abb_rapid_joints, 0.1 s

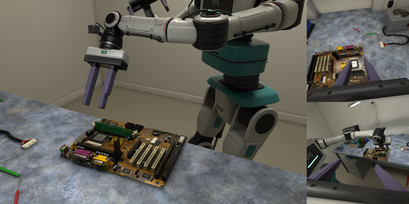R joints 34 43 1 121 -65 89 0, 367 -126 312, 4 92 -38, 88 -22 -43, 128. L joints 84 16 -86 70 -134 97 100, 652 198 112, 41 46 -79, 76 -65 1, 44. Torso joints 385. Camera 681 846 427, -28 -85 -45, -95 32 -1
T_ROB_R: MoveAbsJ [34.5,42.9,1.3,121.0,-64.6,88.9,-0.3], vmax, fine, tool0;
T_ROB_R: g_MoveTo 128.0;
T_ROB_L: MoveAbsJ [83.7,16.1,-85.9,69.6,-133.7,97.3,100.0], vmax, fine, tool0;
T_ROB_L: g_MoveTo 43.5;
Set_torso [385.5];

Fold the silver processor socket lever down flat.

T_ROB_R: MoveAbsJ [34.5,42.9,1.3,121.0,-64.7,88.8,-0.4], vmax, fine, tool0;
T_ROB_L: MoveAbsJ [86.3,14.8,-85.3,73.3,-133.1,103.0,102.0], vmax, fine, tool0;
T_ROB_L: g_MoveTo 79.5;
